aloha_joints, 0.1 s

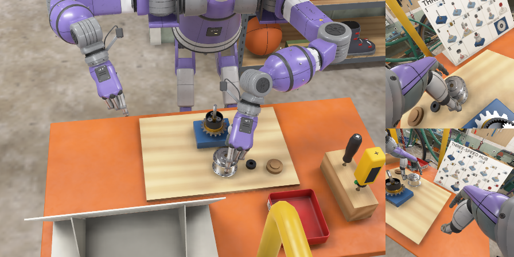R joints 142 87 -91 113 99 -67 22, 474 -322 157, -4 26 -97, 99 17 0, 34, tips 15 13 125, 15 81 126, 6 44 74, -10 40 66. L joints 128 24 -95 91 66 -58 70, 615 -36 71, -2 -22 -97, -98 17 -1, 59, tips 15 3 124, 15 -97 125, 6 -43 74, -10 -40 66. Torso joints 329. Camera 1424 -242 1119, -66 8 -75, 10 99 2
[2.240, 0.418, -1.656, 1.588, 1.148, -1.019, 1.222, 0.61, 0.015, 0.003, 0.124, 0.015, -0.097, 0.125, 0.006, -0.043, 0.074, -0.010, -0.040, 0.066, 2.476, 1.524, -1.582, 1.976, 1.734, -1.166, 0.388, 0.35, 0.015, 0.013, 0.125, 0.015, 0.081, 0.126, 0.006, 0.044, 0.074, -0.010, 0.040, 0.066, 0.329]

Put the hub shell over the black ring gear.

[2.221, 0.410, -1.662, 1.586, 1.122, -1.010, 1.238, 0.61, 0.015, 0.004, 0.124, 0.015, -0.097, 0.125, 0.006, -0.043, 0.074, -0.010, -0.040, 0.066, 2.476, 1.524, -1.582, 1.976, 1.735, -1.166, 0.388, 0.36, 0.015, 0.014, 0.125, 0.015, 0.081, 0.126, 0.006, 0.044, 0.075, -0.010, 0.040, 0.066, 0.329]
